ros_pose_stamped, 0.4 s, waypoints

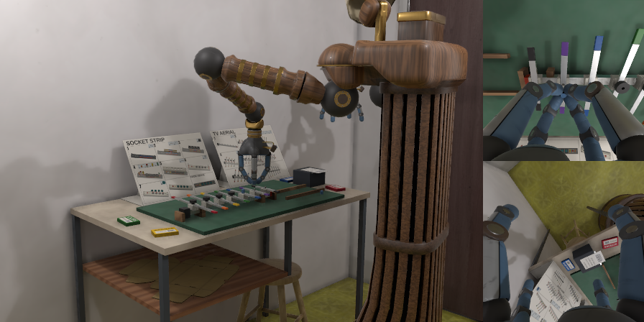R 450 -678 318, 0 0 -100, 0 100 0, 195, tips 0 -110 179, 109 0 179, 0 109 179, -109 0 179. L 516 75 114, 0 0 -100, -51 86 0, 9, tips 0 14 179, 14 0 179, 0 -14 179, -14 0 178. Base. Camera -612 1918 573, 53 -83 -17, -84 -54 0
right_pose: {position: {x: 0.4504, y: -0.6779, z: 0.3177}, orientation: {x: 0.000, y: -1.000, z: -0.001, w: 0.001}}
right_gripper: {position: 0.1954}
right_thumb: {thumb_x: 0.0000, thumb_y: -0.1096, thumb_z: 0.1789}
right_index: {index_x: 0.1094, index_y: 0.0000, index_z: 0.1790}
right_middle: {middle_x: 0.0000, middle_y: 0.1094, middle_z: 0.1790}
right_ring: {ring_x: -0.1094, ring_y: 0.0000, ring_z: 0.1790}
left_pose: {position: {x: 0.5157, y: 0.0752, z: 0.1142}, orientation: {x: -0.264, y: 0.964, z: -0.001, w: 0.000}}
left_gripper: {position: 0.0088}
left_thumb: {thumb_x: 0.0000, thumb_y: 0.0139, thumb_z: 0.1786}
left_index: {index_x: 0.0143, index_y: -0.0001, index_z: 0.1788}
left_middle: {middle_x: 0.0001, middle_y: -0.0145, middle_z: 0.1788}
left_ring: {ring_x: -0.0142, ring_y: 0.0003, ring_z: 0.1781}
base: {forward: 0.0000, left: 0.0000, turn_left: 0.000}

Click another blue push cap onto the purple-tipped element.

right_pose: {position: {x: 0.4504, y: -0.6778, z: 0.3178}, orientation: {x: 0.000, y: -1.000, z: -0.001, w: 0.000}}
left_pose: {position: {x: 0.5160, y: 0.0748, z: 0.1118}, orientation: {x: -0.265, y: 0.964, z: 0.000, w: 0.002}}
left_gripper: {position: 0.0000}
left_thumb: {thumb_x: 0.0000, thumb_y: 0.0072, thumb_z: 0.1748}
left_index: {index_x: 0.0033, index_y: -0.0001, index_z: 0.1727}
left_middle: {middle_x: 0.0007, middle_y: -0.0037, middle_z: 0.1731}
left_ring: {ring_x: -0.0047, ring_y: -0.0008, ring_z: 0.1726}
base: {forward: 0.0000, left: -0.0001, turn_left: 0.000}
